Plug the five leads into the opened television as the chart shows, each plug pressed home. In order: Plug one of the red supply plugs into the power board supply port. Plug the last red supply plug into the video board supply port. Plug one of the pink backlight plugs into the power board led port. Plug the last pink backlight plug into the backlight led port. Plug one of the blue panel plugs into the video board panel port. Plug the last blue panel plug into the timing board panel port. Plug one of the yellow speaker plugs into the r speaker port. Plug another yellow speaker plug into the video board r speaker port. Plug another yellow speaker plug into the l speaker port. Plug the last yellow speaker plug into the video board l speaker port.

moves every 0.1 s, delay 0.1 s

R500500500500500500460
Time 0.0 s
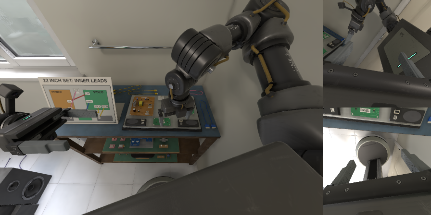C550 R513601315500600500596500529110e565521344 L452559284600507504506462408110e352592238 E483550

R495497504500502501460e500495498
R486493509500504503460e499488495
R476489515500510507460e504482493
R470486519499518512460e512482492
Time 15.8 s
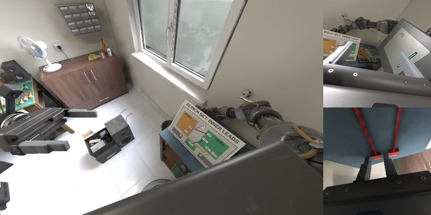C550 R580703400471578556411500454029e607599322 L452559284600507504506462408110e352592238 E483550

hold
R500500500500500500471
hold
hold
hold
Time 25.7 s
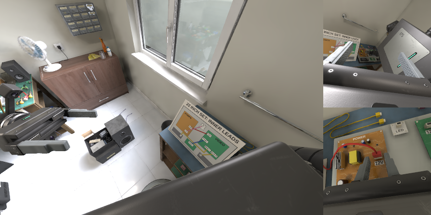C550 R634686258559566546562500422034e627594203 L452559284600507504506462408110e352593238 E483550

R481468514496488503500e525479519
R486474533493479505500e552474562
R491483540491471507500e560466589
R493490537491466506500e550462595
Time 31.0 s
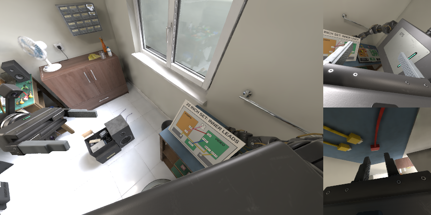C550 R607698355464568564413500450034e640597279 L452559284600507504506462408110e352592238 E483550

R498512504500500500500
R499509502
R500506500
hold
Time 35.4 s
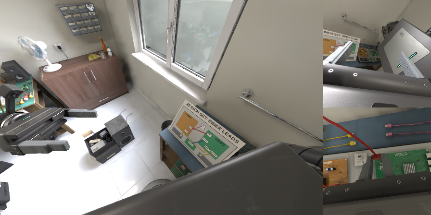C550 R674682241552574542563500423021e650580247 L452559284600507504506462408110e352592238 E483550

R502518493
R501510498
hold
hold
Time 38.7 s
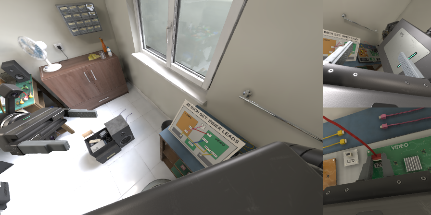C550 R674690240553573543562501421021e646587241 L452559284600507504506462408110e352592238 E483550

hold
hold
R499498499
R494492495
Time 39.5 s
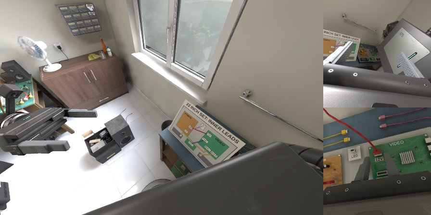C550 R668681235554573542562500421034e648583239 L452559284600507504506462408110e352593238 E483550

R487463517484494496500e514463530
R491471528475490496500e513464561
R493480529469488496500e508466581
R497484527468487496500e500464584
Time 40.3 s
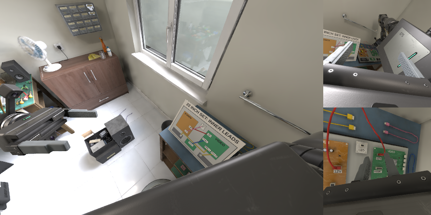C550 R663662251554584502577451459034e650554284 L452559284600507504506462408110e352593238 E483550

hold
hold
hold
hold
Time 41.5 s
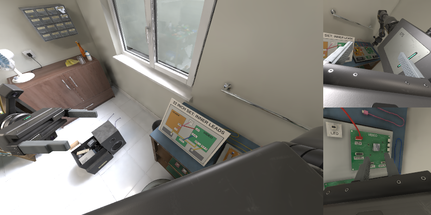C550 R663661250553585500578451461034e647550291 L452559284600507504506462408110e351593234 E483550

R500500499500501500500 L500500500 B500500424
R500500499 B500500423
B500500426
B500500432
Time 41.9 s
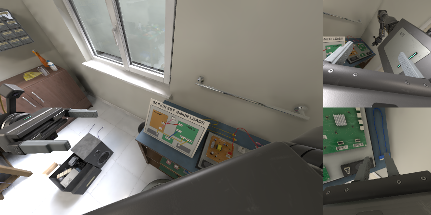C550 R663661250553585500578451460034e647550291 L452559284600507504506462408110e351593234 E483550

B500500442
B500500453
R499499501 B500500465
B500500480
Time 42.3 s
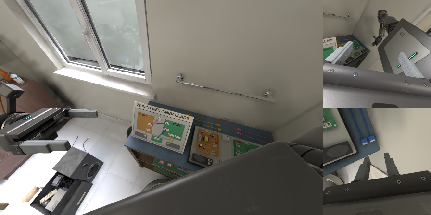C550 R663661250553585500578451460034e648550288 L452559284600507503506462408110e352593238 E483550

hold
R499500502500499499500 L499500499
hold
R499500500500500500500
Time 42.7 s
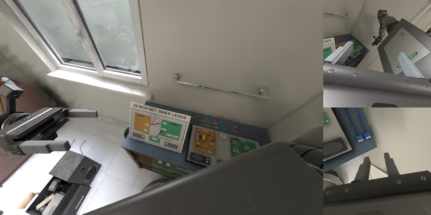C550 R663661251554584500577450461034e649550287 L452559284600507504506462408110e352593238 E483550

hold
hold
E499500
E485494
E458482
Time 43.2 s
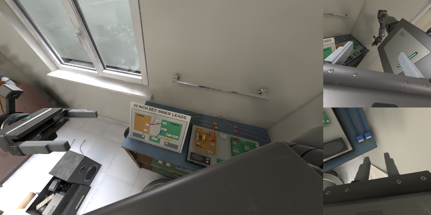C549 R662661255554584501579451463034e647550291 L451559283600507506508462408110e352593234 E481549

E426468
E405459
E404458
E425468
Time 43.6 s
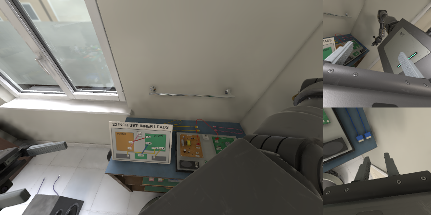C541 R647664304551584518586451489034e621553333 L437562263593507537537462415110e358596186 E463542

hold
hold
hold
hold
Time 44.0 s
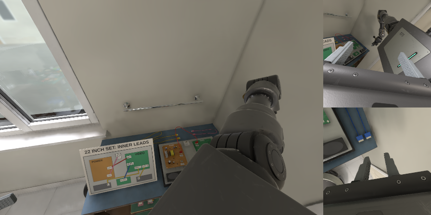C538 R634665325547584526587451502034e604554350 L433563253586507551549462422110e367597164 E454538

hold
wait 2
R494499510500497501486
R489499521499492501500
R484498529498483502500
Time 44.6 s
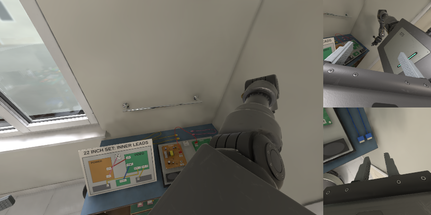C537 R631665329545585528587451507031e602553352 L433563253586507551550462422110e367597164 E454538

R482498531497475503500
R481498534496466503500
R480498536497460502500
R480498536499457500500
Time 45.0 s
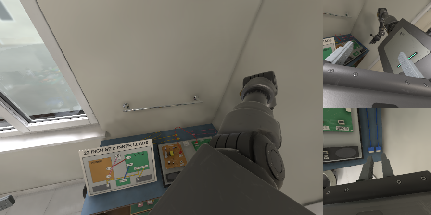C537 R624664342528588539578456545020e601551352 L433563253586507551549462422110e367597164 E454538

R480497535500455498500
R480497534502455495500
R480497533503454493500
R481497531505454492500
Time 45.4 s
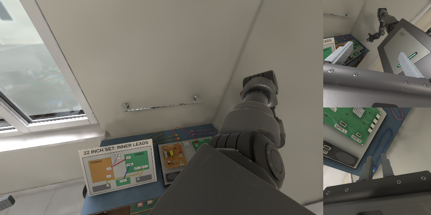C537 R616663355505587550534452581020e601551352 L433563253586507551549462422110e367597164 E454538

R482497531506454491500
R482497530507455489500
R482497530509454488500
R482497529510455487500
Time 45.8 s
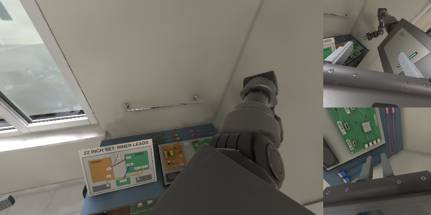C537 R608662369481582554466443575020e601551352 L433563253586507551550462422110e367597164 E454538

R483497528511455486500
R484497528512455486500
R484497528513455486500
R484497528514455486500
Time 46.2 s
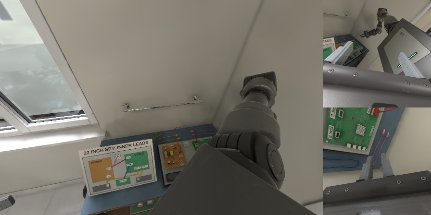C537 R601661381464579550421445529020e601552352 L433563253586507551549462422110e367597164 E454538

R484497528515455486500
R484497527516456487500
R484497527517456487500
R484497527517456488500
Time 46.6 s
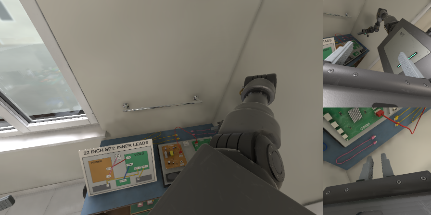C537 R595660390451577542413459473020e601553352 L433563253586507551550462422110e367597164 E454538

R485498527518456489500
R486498526518457491500
R486497526518459493500
R487497524516464494500
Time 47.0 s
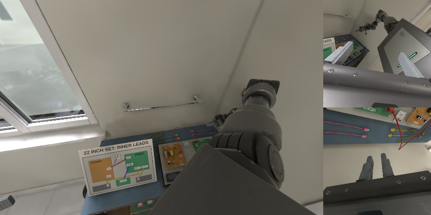C537 R589659402439575526447486416020e604559350 L433563253586507551550462422110e367597164 E454538

R488498522514469495500
R490499520510476497500
R492498517507483499500
R494498510504491500500
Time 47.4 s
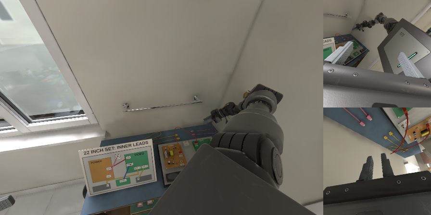C537 R585659409435574517473498404020e606566347 L433563253586507551550462422110e367597164 E454538

hold
hold
hold
hold
R500503500e500503500 L500503500e500503500
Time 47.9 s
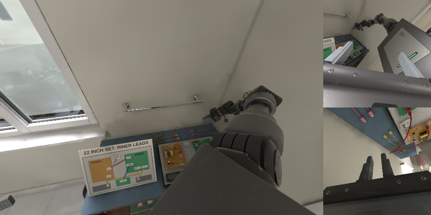C537 R585658410435574516476500403020e606566347 L433563253586507551549462422110e367597164 E454538

R500509500e500509500 L500509500e500509500
R500517500e500517500 L500517500e500517500
R500523500e500523500 L500523500e500522499
R500528501e501528499 L500528500e501526498
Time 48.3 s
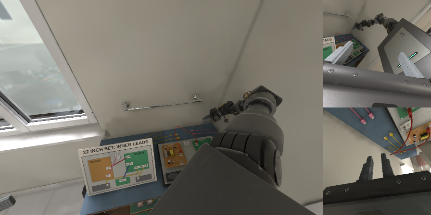C537 R585659410435574516476500403020e606566347 L433564253586507551550462422110e367597164 E454538

R500529501e501528498 L500529500e502526498
R500525500e501524499 L500524500e501524499
R500521500e500521500 L500521500e500522500
R500520500e499520501 L500521499e500521500
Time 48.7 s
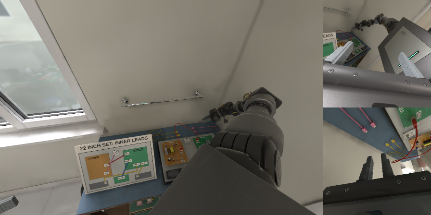C537 R585660410435574516476500403020e606568347 L433565253586507551549462422110e367599163 E454538

R500522500e500522500 L500522499e500522500
R500522500e500522500 L500522500e500522500
R501522499e500522500 L499522500e500522500
R500520501e500520501 L500520500e499521501
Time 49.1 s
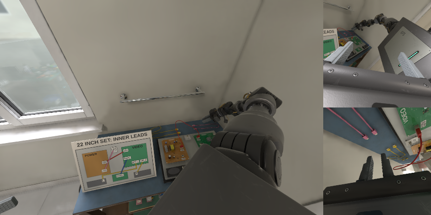C537 R585660410435574516476500403020e606568347 L433565253586507551549462422110e367598163 E454538

R500522500e500522500 L500522500e499523500
R500523500e500523500 L500523500e500523501
R500522500e500522500 L500522500e500522500
R500518500e499519501 L500518500e499520501
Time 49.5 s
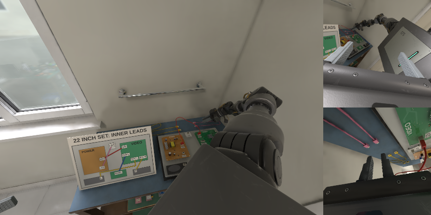C537 R585660410435574516476500403020e606568347 L433565253586507551549462422110e367599164 E454538

R500513499e499513502 L500513500e498516502
Le498509502
hold
L500500499
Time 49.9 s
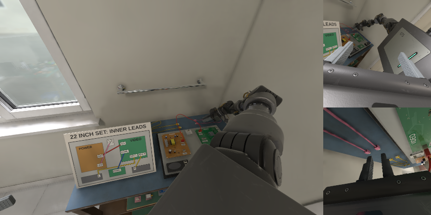C538 R585658410435574516476500403020e606565347 L433563253586507551550462422110e367597164 E454538

hold
hold
R499501501500499500503
R494504502501497499500
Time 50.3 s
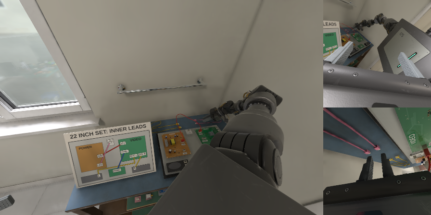C537 R585658410435574516476500403020e606566347 L433563253586507551549462422110e367597164 E454538

R489506504501494499500
R489507503500493499500
R491504502500493499500
R494504500499493499500
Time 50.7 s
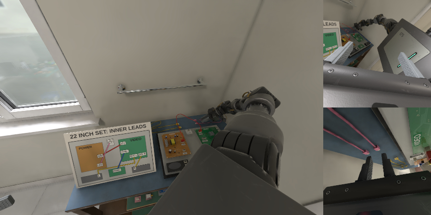C537 R581660411434575511483500401023e605569348 L433563253586507551550462422110e367597164 E454538

R494505500500493499500
R492504500500493500500
R492507500500493500500
R491508501499493500500
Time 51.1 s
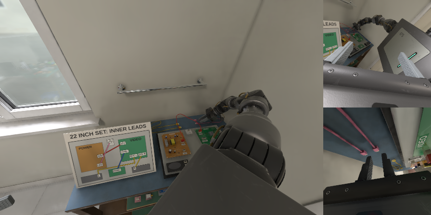C537 R578663412434575504494501400023e600574351 L433563253586507551550462422110e367597164 E454538

R490510502500493499500
R491511503500495499500
R494514502
R496513501
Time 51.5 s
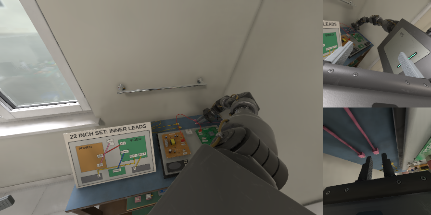C537 R575666412434575499501500400023e593579354 L433563253586507551550462422110e367597164 E454538

R499510500
R500505500
R500502500
hold
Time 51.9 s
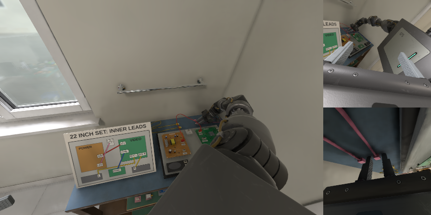C537 R575670412434575499501500400023e592582355 L433563253586507551550462422110e367597164 E454538

hold
hold
R500501500500500500477
hold
hold
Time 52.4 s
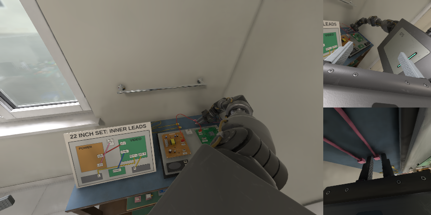C537 R575670413434575499501500400012e592582355 L433563253586507551549462422110e367597164 E454538

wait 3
R499499501 L500498500
R499493501e499493500 L500492500e500493500
R500484500e499485500 L500484500e500484500
R501476500e501476500 L500477500e500477501
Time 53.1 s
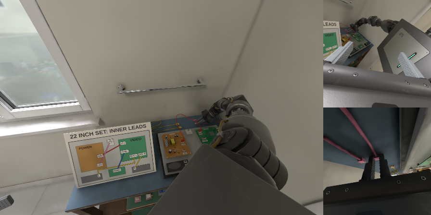C538 R574670412434575500501500400012e592580355 L433562253586507551549462422110e367595164 E454538

R500471499e504471499 L500472499e499475502
R500473499e503473499 L500473499e499475502
R500477500e500478500 L500477500e500477500
R500480500e499480500 L500479501e500478500
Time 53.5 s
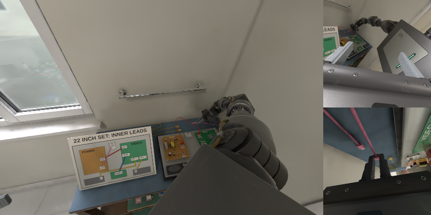C537 R575669413434575500501500400012e592580355 L433561253586507551550462422110e366596165 E454538

R500478500e500479500 L500479500e500478500
R500478500e500479500 L500479500e500479500
R500479499e500479500 L500479499e500480500
R500482499e498482500 L500482500e501481499
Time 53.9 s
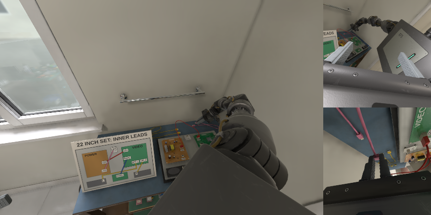C537 R575668413434575500501500400012e592580355 L433561253586507551549462422110e366596165 E454538

R500488500e496489500 L500488500e503485497
Re496497500
hold
hold
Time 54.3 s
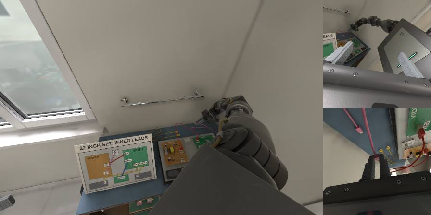C537 R575670413434575500501500400012e591583355 L433563253586507551549462422110e367597164 E454538

hold
hold
R498492495500503500500
R495483492500506500500
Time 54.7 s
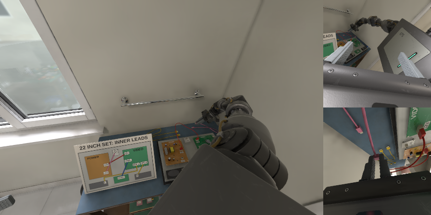C537 R574670412434575500501500400012e593581354 L433563253586507551549462422110e367597164 E454538

R495481493500508500500
R494486495500508500500
R495492497500509500500
R495493499501509500500
